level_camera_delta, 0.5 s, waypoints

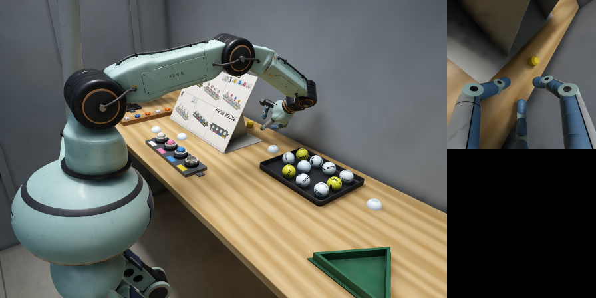R 179 527 1258, -40 69 61, 62 -28 73, 44, tips 0 -30 147, 26 15 146, -26 15 146. Base. Camera 585, 0 46 89, 100 0 0

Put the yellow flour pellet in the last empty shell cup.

R456509566511486498501t500499499i499500500m500500500 B500500500
